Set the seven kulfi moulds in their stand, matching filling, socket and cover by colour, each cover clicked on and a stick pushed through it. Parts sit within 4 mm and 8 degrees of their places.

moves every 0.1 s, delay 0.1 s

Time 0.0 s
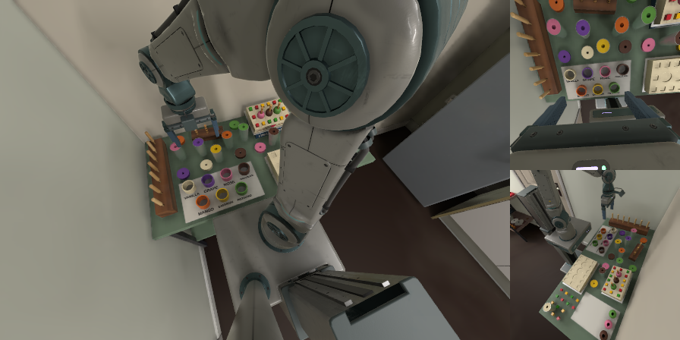C561 R455607337499600500594500535110e517515284

hold
B495500501
B482500503
B466500506
B458500508
B461500508
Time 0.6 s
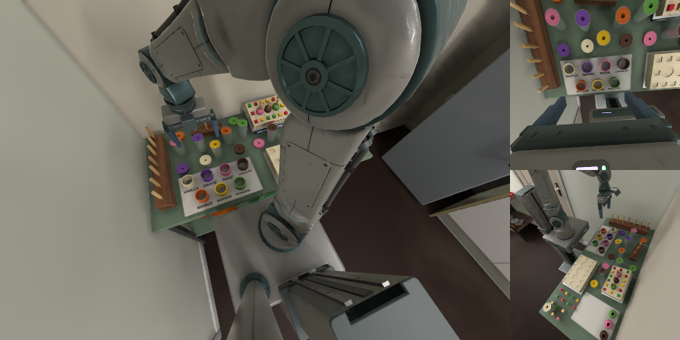C561 R455607337500600500594501535110e516515286

B474500505
hold
hold
hold
hold
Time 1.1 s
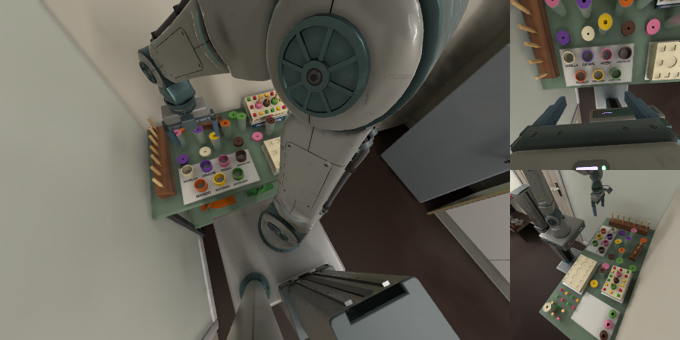C561 R455607337499600500594500535110e517515283

hold
hold
R501506510500500500462
R503513520
R504522534
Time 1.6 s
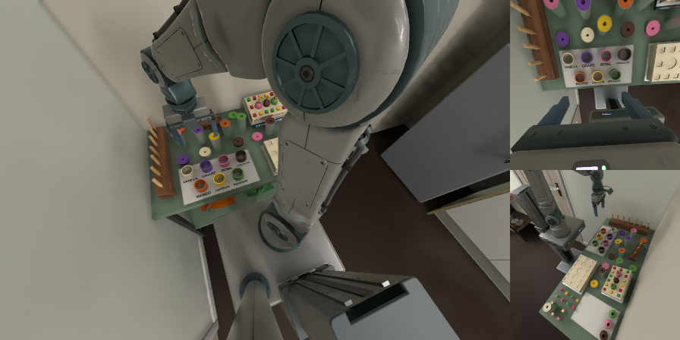C561 R455609340499600500594500535083e516515285

R505528543
R505531548500501500500
R505531549
R506531549
R506531548
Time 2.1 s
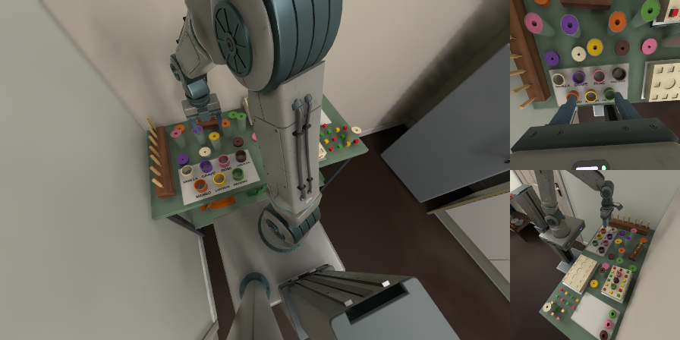C561 R458624363500600500594501534072e504519301

R506531548
R505531548
R505531548500501500500
R505530548
R505529546
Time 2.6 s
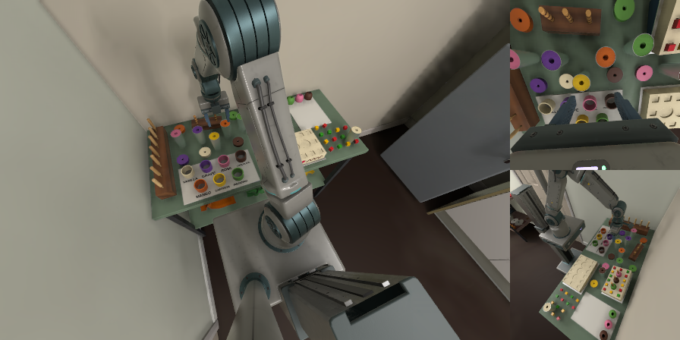C561 R461640388500600499594500533072e495530322

R505527542
R504521532
R502513521
R501505509
R500501502
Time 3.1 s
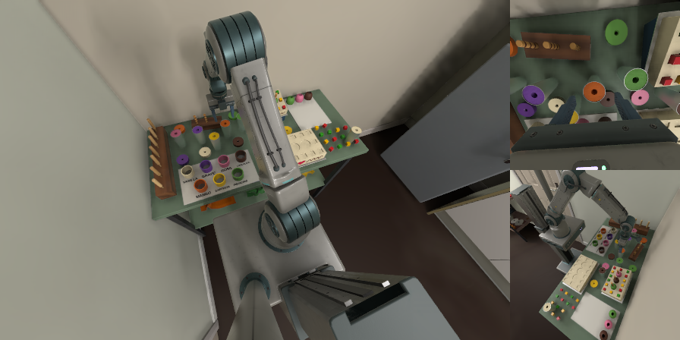C561 R463651406500600499594501533072e491543339

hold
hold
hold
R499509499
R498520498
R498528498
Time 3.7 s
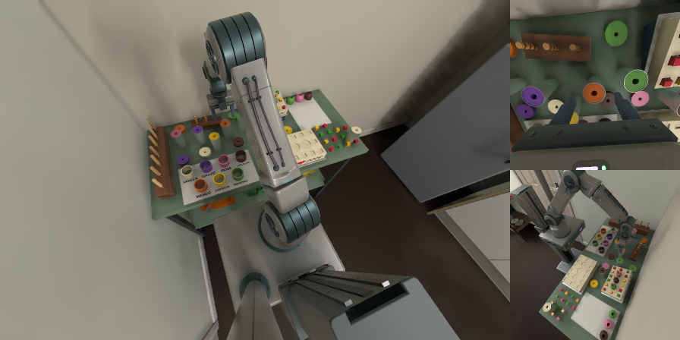C561 R462653406500600500594500533072e491544340

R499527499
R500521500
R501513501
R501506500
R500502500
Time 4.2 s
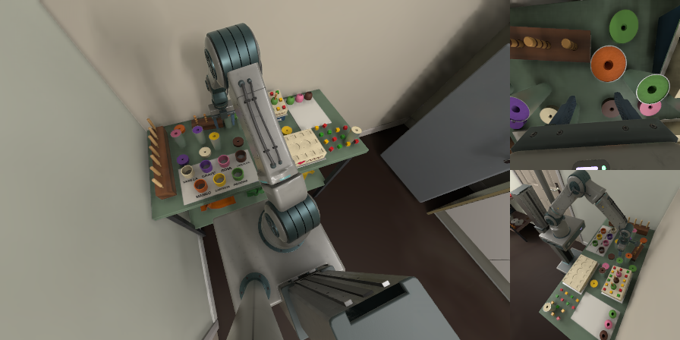C561 R462665405500600499594500533072e489549344

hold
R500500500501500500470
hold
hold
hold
